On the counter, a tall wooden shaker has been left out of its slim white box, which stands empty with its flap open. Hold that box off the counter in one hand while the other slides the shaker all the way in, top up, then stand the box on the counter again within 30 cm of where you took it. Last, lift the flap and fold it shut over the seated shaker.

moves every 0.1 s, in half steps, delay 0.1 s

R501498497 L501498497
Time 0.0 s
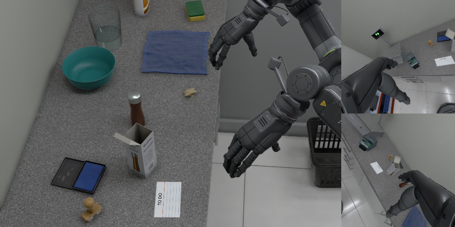C548 R535771545500600500407500463096t515488623i521606624m504606625r487607622l472604602e590769607 L535750441500600500593500537096t515512623i521394624m504394625r487393622l472396602e609725394

Lm500502500
Li498500500m500519499r500511501l500502501
L501500497i496500500m500544485r500542494l502524507
Li495500500m502555462r502563467l506554496
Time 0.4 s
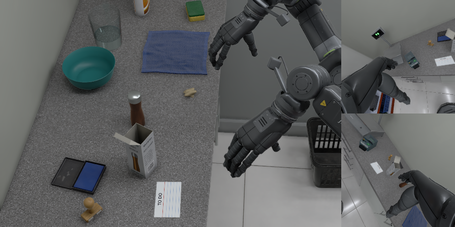C548 R535771545500600500407500463096t515488623i521606624m504606625r487607622l472604602e590770607 L535750442500600500593500537092t515512623i519394624m504417622r487410622l472403606e609725394

Lm502541456r503550448l507561468
Li498500500m502517469r502523457l505538455
Ll501511465
Lm500501494l500500486
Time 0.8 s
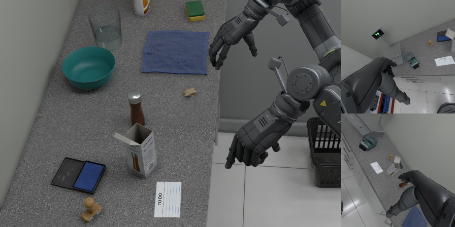C548 R535771545500600500407500463096t515488623i521606624m504606625r487607622l472604602e590770607 L535750441500600500593500537072t515512623i516395624m506456579r490460571l479462566e609725394

Lm500500496r500500498l500498495
R496498495 Lr500500498l500499497
R487498491496502502500 Lr500500498
R469500486488506503500 Lr500500498l501500499
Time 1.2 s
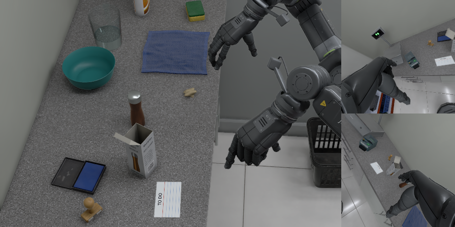C548 R533771544500600499407499463096t515488623i521606624m504606625r487607622l472604602e590769607 L535750441500600500593500537072t515512623i515395624m506456575r490461569l478461561e609725394

R448504479478512504500e469528495 Ll501500499
R425508474469518506500e460542495 Lr500500498
R406512470461522507500e455546490 Lr500499499
R391518472455526508500e457558489 Lr500499499
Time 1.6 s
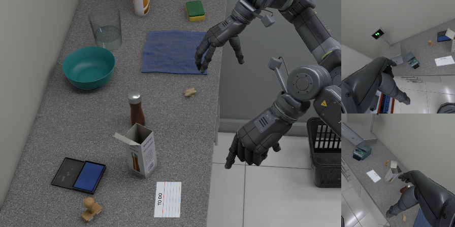C548 R519773539495598480404490475096t515488623i521606624m504606625r487607622l472604602e583775606 L535750441500600500593500537072t515512623i515395624m506456575r490460567l479461560e609725394

R380528480448532507500e459574489
R371540491442536508500e464588484
R369554505439540507500e470598483
R374570525440546504500e486606485
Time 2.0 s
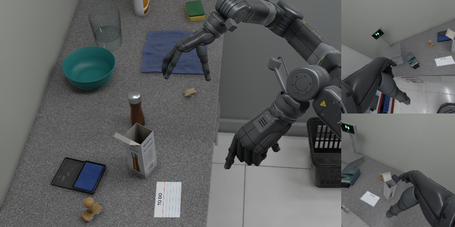C548 R493781537482583447402481504096t515488623i521606624m504606625r487607622l472604602e576790603 L535750441500600500593500537072t515512623i515395624m506456575r490460566l479461560e609725394

R385586546443548505500e501606484
R401604565447548505500e517606485
R420618583451548504500e534602488
R444624596458548505500e546592489
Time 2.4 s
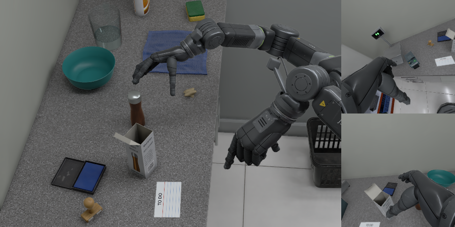C548 R472800549459558429410488542096t515488623i521606624m504606625r487607622l472604602e579810601 L535750441500600500593500537072t515512623i515395624m506456575r490460566l479461560e609725394

R468624600465544506500e555582489
R489620598471540505500e557568490
R503608590479534503500e556554493
R515592577486528502500e550542494
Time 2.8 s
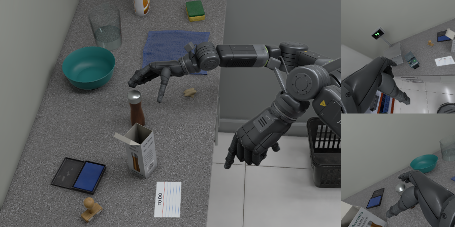C548 R467824569438542433425497567096t515488623i521606624m504606625r487607622l472604602e590824599 L535750441500600500593500537072t515512623i515395624m506456575r490460566l479461560e609725394

R518570560490520503500e541532494
R516548543492514502500e531520496
R511526523496508500500e517510498
Re506504499
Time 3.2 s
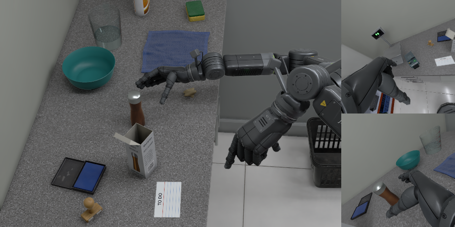C548 R470835579431537438433500574096t515488623i521606624m504606625r487607622l472604602e597829598 L535750441500600500593500537072t515512623i515395624m506456575r490460566l479461560e609725394

R502500499
R499498498
hold
hold
R497498493t500506501i500494501m500494500r500494500l500496502 L498502501501502502500t500494501i500505501
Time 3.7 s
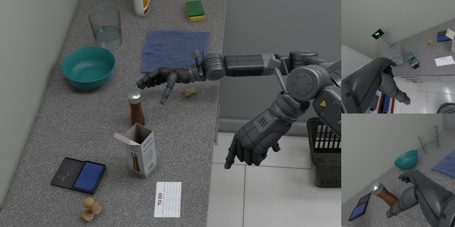C548 R470836579431537438433500575096t515488623i521606624m504606625r487607622l472604602e597829598 L535750441500600500593500537072t515512623i515395624m506456575r490460566l479461560e609725394

R491502486t500511501i500489501m500488500r500488500l500491504 L496506506500504504500t500489501i500511501
R480508476t500511501i500488501m500488500r500488500 L493516517501508511500t500488501i500512501
R467512465t500512500i500488500m500488500r500488500 L485526529502514514500t500487500i500513500
R460514459t500512500i500489500m500488500r500488500l501494503 L480536541503518521500t500494500i500502500
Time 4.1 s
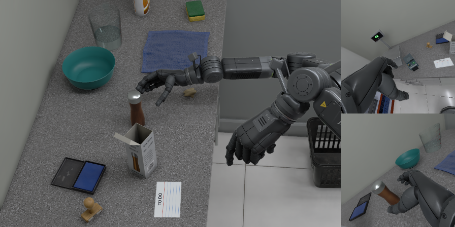C548 R466837575431537438433500574076t515501624i521591626m504593625r488593622l472596606e593831595 L533753445494600501595506532051t515499624i516409625m506456575r490460566l479461560e608726393

R458516458501502502500t500512500i500489500m500488500r500488500l501490503 L477544549503522525500t500493500i500508500m500500499r500500499l500500499
R464514466t500512500i500489500m500488500r500488500l501485502 L475548554502524528500i500504500l500501500
R474508475t500501500i500500499m500499500r500495500l500490501 L476550556503526530500t500495500i500505500e482518495
R486502485t500506500i500498500m500499500r500495500l500493500 L477550558503526530500t500486500i500512500m500500498r500500498l500500498e479518499
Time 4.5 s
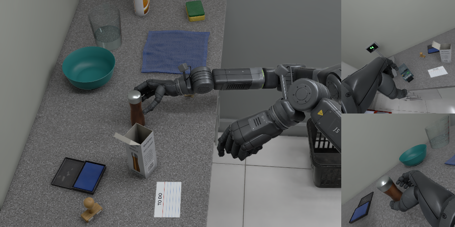C548 R458840568430537439434500575051t515514624i521579625m504579625r488579622l473581609e585836589 L527762456476597505596523516041t515492624i516415625m506456574r490460566l479461559e605730391

Rt500501500i500497500m500497500l500498500 L479550557505526529500t500498500i500504500m500500501r500500501l500499500e476522501
Rt500504500m500495500r500495500l500496500 L476550556504526527500t500502500i500498500m500500501r500500501l500500501
R504498498t500504500i500495500m500495500r500495500l500496500 L475550554504526527500
Rt500504500i500495500m500495500r500495500l500495500 L474550557503524530500
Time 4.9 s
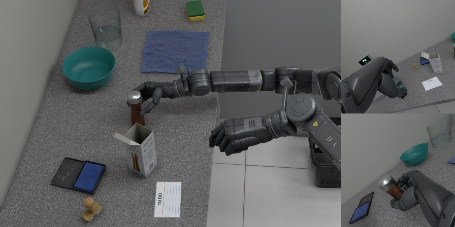C548 R458841568430537439434500575044t515517624i521576625m504576625r488574622l473577609e584837588 L521773469459590513591541500038t515490624i515417625m506456574r490460566l478461560e599736391

Rt500504500i500495500m500495500r500495500l500495500 L476550556503524530500
Rt500504500i500495500m500495500r500495500l500495500 L476550556503526530500
Rt500504500i500495500m500495500r500495500l500495500 L473550555505526529500e452560512
Rt499500500i500495500m500495500r500499500l500495500 L472550553505526529500
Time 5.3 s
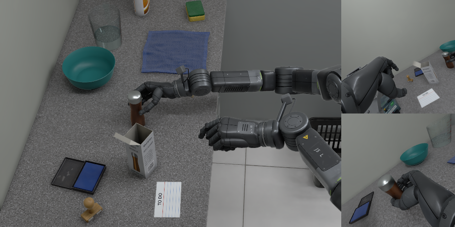C548 R458841568430537439434500575035t515520625i521570625m504571626r488569622l473570609e585837588 L515783481445580523580559486040t515490624i515416625m506456574r490460566l478461560e590746393

Ri500495500m500499500l500495500 L473550555503526530500
Rt500504500i500499500m500499500r500499500 L475550554503524530500
Rt501513498i500497499m500498499r500498499 L475550554503524530500
Rt502520496i500493498m500495499r500497499 L475546550504524527500e465596519
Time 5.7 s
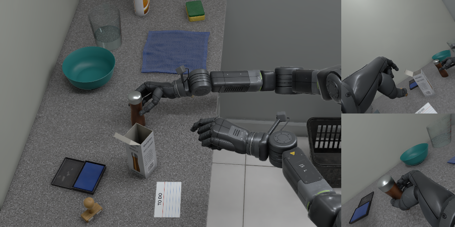C548 R458841568430537439434500575034t515520625i521568626m504569626r487568622l472566609e585837588 L509793493436568535563573474040t515490624i515416625m506456574r490460566l478461560e581765395

Rt502523494i500490497m500494498r500497499e500498500 L477540544503522525500e475586521
Rm500493498 L485530534502516519500
Ri499488497m500492498l500498500 L493522521502510513500
Rt500521495 L496508511502506508500
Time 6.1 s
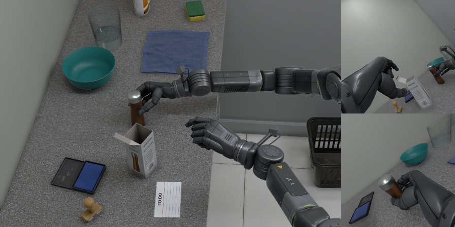C548 R458841568430537439434500575032t516522624i521568625m504569626r487568622l472565609e585837588 L505800501432559544551580469040t515490624i515416625m506456574r490460566l478461560e577776398

hold
hold
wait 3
R504496498 L503494496
Rt499522494m501492497
